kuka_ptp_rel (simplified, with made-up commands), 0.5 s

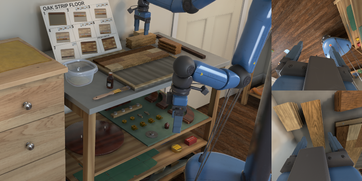R joints 35 42 53 0 -96 100, 564 -556 893, 0 0 -100, -71 70 0, 74. L joints 39 7 108 0 -115 -39, 381 457 888, 0 0 -100, 0 -100 0, 94. Torso joints 701. Base. Camera 500 1690 1626, 3 -89 -45, -100 -7 7

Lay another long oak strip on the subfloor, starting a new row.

R: PTP_REL {A1 -0.21, A2 0.69, A3 -6.75, A4 0.01, A5 6.02, A6 0.72}
R: GRIP(65.2)
